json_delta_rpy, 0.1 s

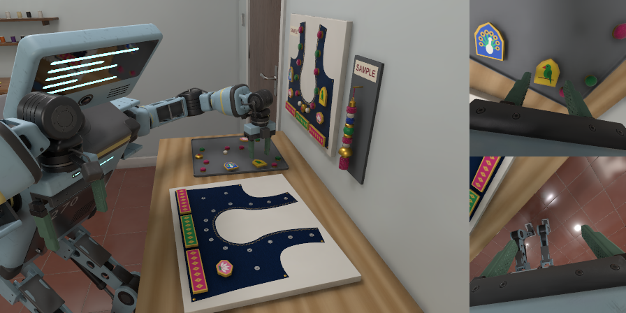R 357 -213 219, 0 0 -100, 0 -100 0, 110. L 481 525 54, 0 0 -100, 66 76 0, 56. Base. Camera 811 -576 590, -33 84 -43, 93 36 -1

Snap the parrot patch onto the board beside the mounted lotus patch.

{"left": {"position": {"x": -0.5, "y": -0.2, "z": -4.6}}}
